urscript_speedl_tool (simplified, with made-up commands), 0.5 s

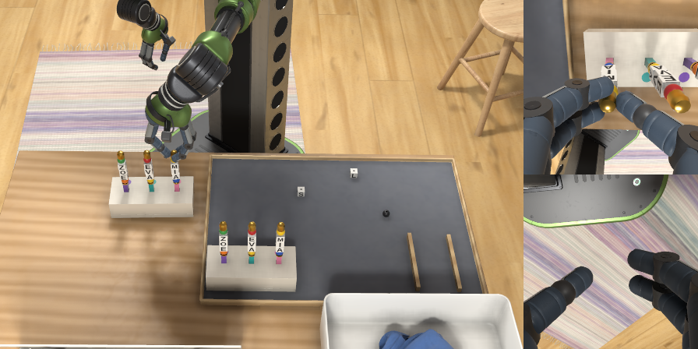R -288 1461 1844, -1 100 0, -62 0 -78, 27, tips 0 -23 145, 12 22 147, -12 22 147. L -160 1117 1108, 1 100 0, -100 1 6, 4, tips 0 12 145, 12 -7 146, -12 -11 147. Base. Camera 2102, 2 73 68, 100 -2 0

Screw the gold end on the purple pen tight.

right: speedl(in_tool([0.000, 0.000, 0.000, 0.00, 0.00, 0.00]), a=5)
right: rq_move(200)
right: set_thumb([0.000, 0.000, 0.000])
right: set_index([0.000, 0.000, 0.000])
right: set_middle([0.000, 0.000, 0.000])
left: speedl(in_tool([0.000, 0.000, 0.000, -0.01, -0.01, -0.35]), a=5)
left: rq_move(243)
left: set_thumb([0.000, 0.014, 0.004])
left: set_index([0.000, -0.009, 0.002])
left: set_middle([0.000, -0.016, 0.004])
set_base([0.000, 0.000, 0.000])
